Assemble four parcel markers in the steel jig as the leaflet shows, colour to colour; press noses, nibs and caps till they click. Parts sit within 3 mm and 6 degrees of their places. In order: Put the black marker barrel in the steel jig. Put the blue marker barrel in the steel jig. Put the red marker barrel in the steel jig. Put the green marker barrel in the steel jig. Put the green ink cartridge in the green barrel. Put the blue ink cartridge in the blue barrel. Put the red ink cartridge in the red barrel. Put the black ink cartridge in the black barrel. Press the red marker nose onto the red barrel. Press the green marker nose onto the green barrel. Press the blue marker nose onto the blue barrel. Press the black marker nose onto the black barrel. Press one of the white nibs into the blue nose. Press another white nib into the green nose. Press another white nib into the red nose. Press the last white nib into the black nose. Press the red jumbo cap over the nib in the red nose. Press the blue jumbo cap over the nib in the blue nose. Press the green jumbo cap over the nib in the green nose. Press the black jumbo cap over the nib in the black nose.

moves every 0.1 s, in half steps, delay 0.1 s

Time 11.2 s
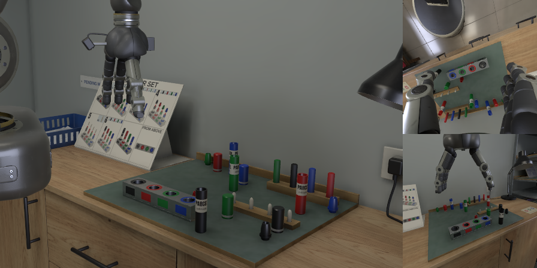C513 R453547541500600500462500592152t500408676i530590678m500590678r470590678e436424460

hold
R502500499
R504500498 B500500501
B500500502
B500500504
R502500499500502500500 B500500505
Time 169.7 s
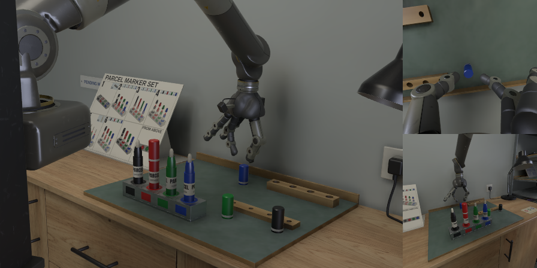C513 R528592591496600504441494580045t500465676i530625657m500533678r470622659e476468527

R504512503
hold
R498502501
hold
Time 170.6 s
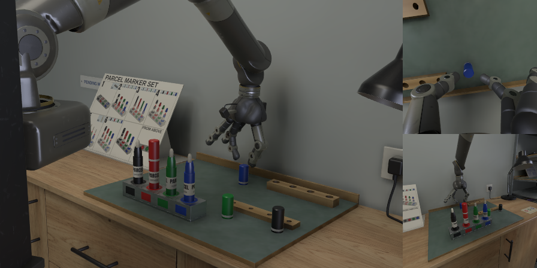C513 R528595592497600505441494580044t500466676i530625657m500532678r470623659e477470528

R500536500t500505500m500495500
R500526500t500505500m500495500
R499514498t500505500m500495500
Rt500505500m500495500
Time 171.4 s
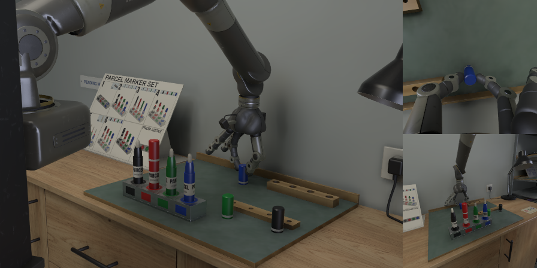C513 R528601592497600505441494580024t500475676i530625657m500523679r470625657e478474529

Rt500528487i500495505m500457476r500493506
Rt500539478i500492507m500444461r500493506
R500498500i500492507m500446462r500492506
R499484498t500539478i500492506m500445462r500492506
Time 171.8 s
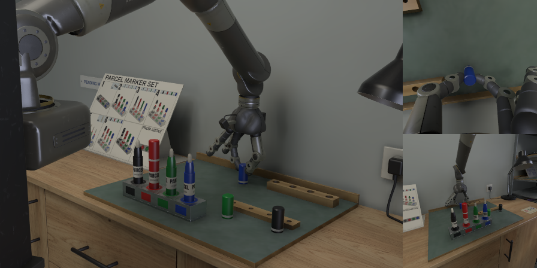C513 R528601592497600505441494580019t500477675i530619662m500520677r470619662e478474529

R498464496t500538479i500491506r500492506
R489442483500504500500i500493505r500492505
R478432464500510500500i500492505r500492505
R464436442500512500500i500492505r500492505
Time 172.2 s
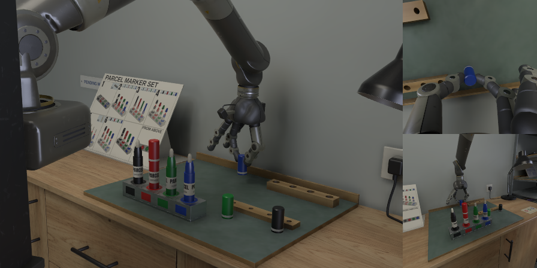C513 R526590588497600505444494582019t500478674i530609669m500520677r470608670e474462525

R452448426499512503500r500492505
R448454419499514503500i500495503r500492504
R447456417498514501500
R447456417498514501500i500497501r500496502
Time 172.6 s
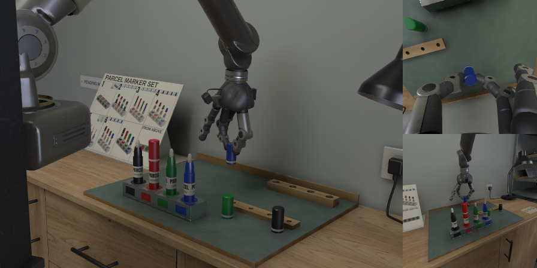C513 R517580573497600506451493587019t500478674i530602673m500520677r470599674e468448516

R447456417498512501500i500498501r500496502
R448456419498512501500e445440449
R448456419499514503500i500497501e443444448
R448456419499514503500
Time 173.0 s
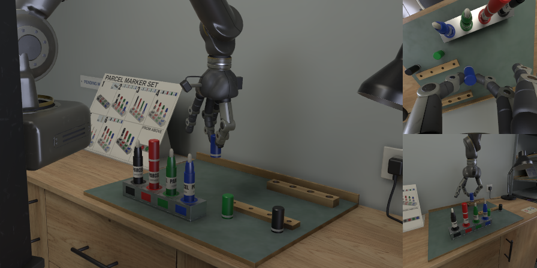C513 R505570554498600506460493592019t500478674i530600674m500520677r470595676e457432504

R448458419498514501500
R452462421496512502500i500497501
R457466432496510502500
R470482453498506501500
